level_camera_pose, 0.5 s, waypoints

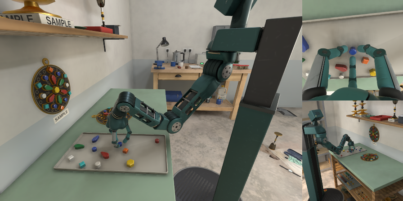R -155 450 531, 0 100 0, 79 0 -61, 30, tips 0 -23 152, 20 12 153, -20 11 153. Base. Camera 478, 0 40 92, 100 0 0
R461613383500600500579500439030t500500500i500500500m500500500 B500500500

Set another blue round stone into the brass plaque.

R461614383500600500579500439016t500507500i494497499m506497500
